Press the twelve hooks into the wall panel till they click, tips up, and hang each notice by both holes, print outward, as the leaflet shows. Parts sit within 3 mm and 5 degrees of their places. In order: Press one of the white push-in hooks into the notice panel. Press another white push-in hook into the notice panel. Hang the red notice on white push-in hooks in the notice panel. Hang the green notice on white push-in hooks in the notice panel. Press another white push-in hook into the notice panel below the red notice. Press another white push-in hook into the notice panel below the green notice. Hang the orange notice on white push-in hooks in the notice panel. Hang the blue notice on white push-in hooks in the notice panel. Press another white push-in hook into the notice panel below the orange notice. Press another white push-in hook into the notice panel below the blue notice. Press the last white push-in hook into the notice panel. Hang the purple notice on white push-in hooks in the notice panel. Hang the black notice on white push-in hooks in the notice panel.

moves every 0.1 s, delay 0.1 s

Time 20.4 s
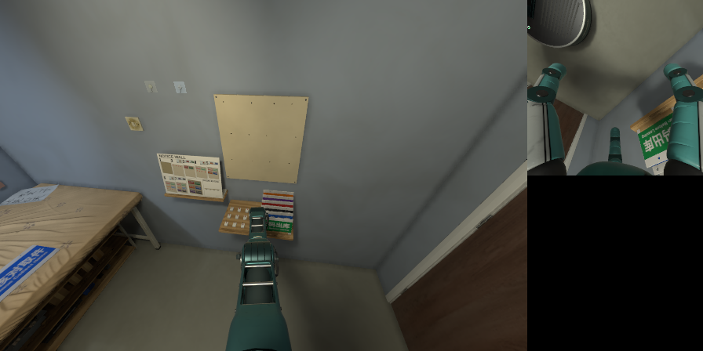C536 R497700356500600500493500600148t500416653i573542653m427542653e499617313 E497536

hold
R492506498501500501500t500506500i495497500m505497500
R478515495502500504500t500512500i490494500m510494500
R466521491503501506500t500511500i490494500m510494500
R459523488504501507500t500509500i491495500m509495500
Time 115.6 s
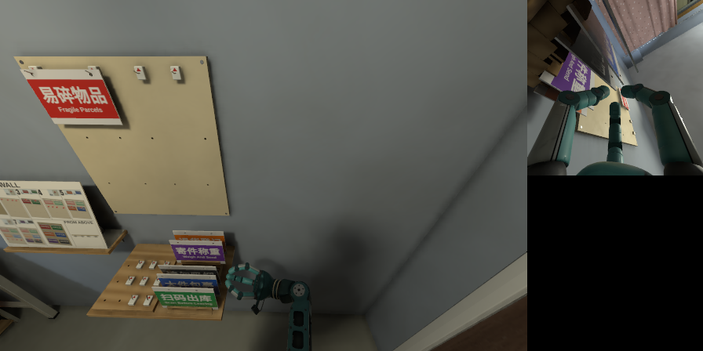C533 R474659329406467506527416453021t500482652i516509652m484509652e521652254 E586533

R492535472500498501500
R487523479500498500500
R482506491
R484497499
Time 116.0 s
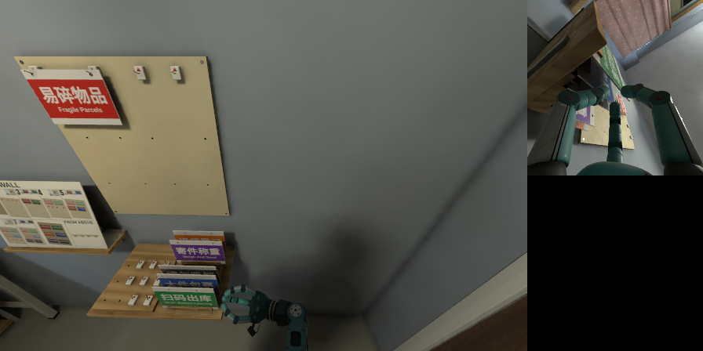C533 R470672318406466503529416454021t500482652i516509652m484509652e519654248 E586533

hold
R499499500
hold
hold
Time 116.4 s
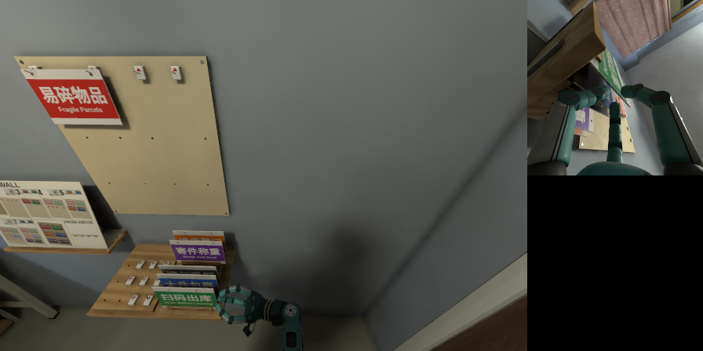C533 R467671318406466503529416454021t500482652i516509652m484509652e518654246 E586533

hold
R495499501
R491497502501500500500
R489496501
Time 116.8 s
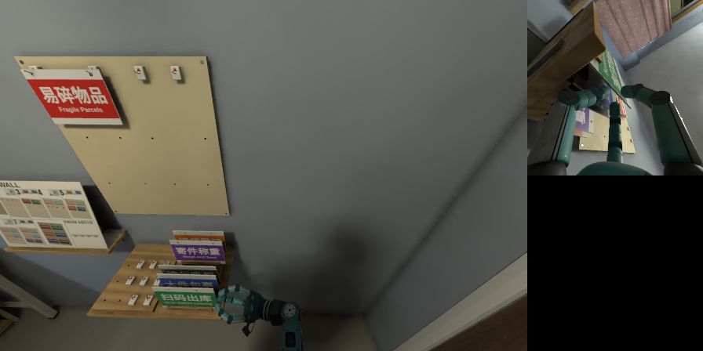C533 R466671319406466503529416454021t500482652i516509652m484509652e518654246 E586533

R490496499
R491497497501500500500
R493498497503500500500
R496498498
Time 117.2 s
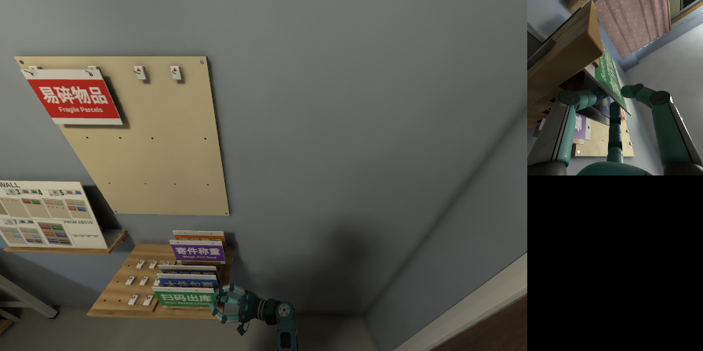C533 R461669318406466502529417452021t500482652i516509652m484509652e517655245 E586533

R497499499
hold
hold
Rt500502500i498499500m502499500
Rt500505500i496498500m504498500
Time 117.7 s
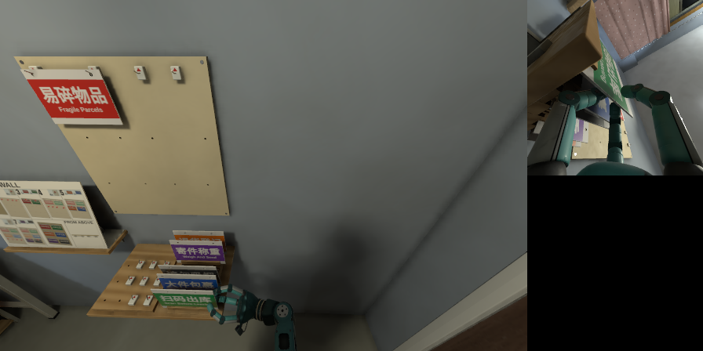C533 R460669318406466502529418451021t500482652i516509652m484509652e517655245 E586533

hold
Rt500505500i496498500m504498500
Rt500505500i496498500m504498500
Rt500505500i496498500m504498500
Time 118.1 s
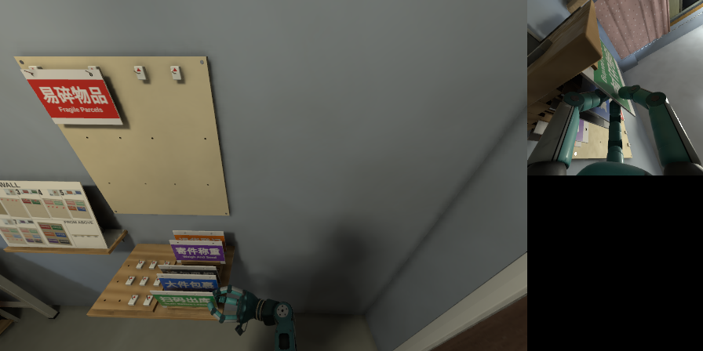C533 R460669318406466502529418451011t500488652i512507652m488507652e517655245 E586533

Rt500505500i496498500m504498500
R500499500t500505500i500500499m504498500
Rt500505499i500500499m504498500
R500500500m504498500
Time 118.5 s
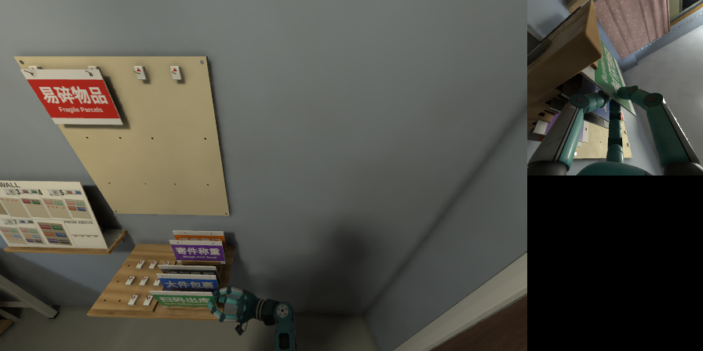C533 R460669318406466502529418451004t500492654i512507653m492505653e517655245 E586533

Rt500508496i490494496m507496496
Rt500519489i477487485m521488484
Rt500527481i467481473m530483472
Rt500523484i472484478m526485478
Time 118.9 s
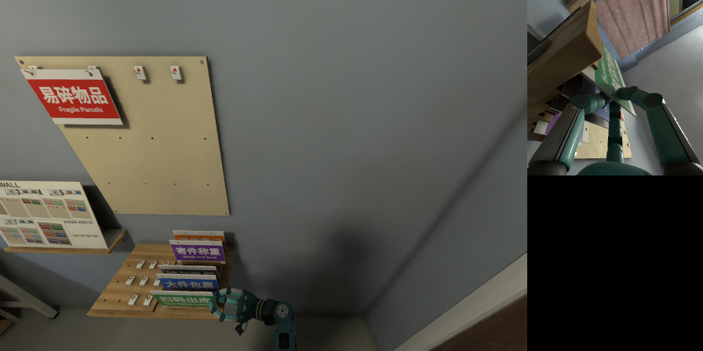C533 R460669318406466502529418451000t500493653i510506652m494503652e517655245 E586533

R500498500
R500489500
R500479501
R500466502
